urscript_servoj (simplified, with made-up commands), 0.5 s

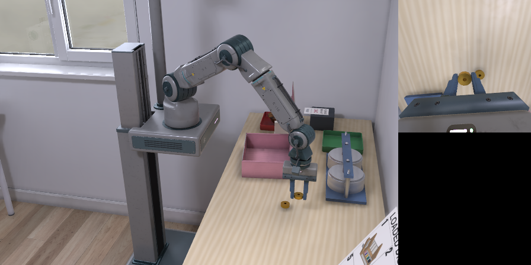R joints 36 53 11 88 -14 39 -109, 564 -278 73, 0 -1 -100, -100 0 0, 31. Torso joints 597. Base. Camera 634 -1628 958, -27 86 -43, 96 27 -5
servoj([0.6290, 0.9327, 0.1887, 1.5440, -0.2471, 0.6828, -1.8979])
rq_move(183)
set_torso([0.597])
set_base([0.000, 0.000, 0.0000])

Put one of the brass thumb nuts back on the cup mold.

servoj([0.3736, 0.8734, 0.1739, 1.4965, -0.1951, 0.7830, -1.6894])
rq_move(255)
set_base([0.000, 0.000, 0.0005])
